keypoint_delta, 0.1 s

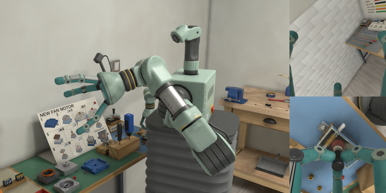R 34 717 1697, 0 100 1, -47 1 -88, 11, tips 0 -13 130, 12 7 130, -12 6 130. L -198 229 730, -91 29 -29, -30 0 95, 142, tips 0 82 147, 71 -41 147, -71 -41 147. Base. Camera 793, 0 28 96, 100 0 0

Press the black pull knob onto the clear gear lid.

R500501500497500490507499509t500502499i496497498m504498498 L500500501499500499499499499t500500500 B500500500
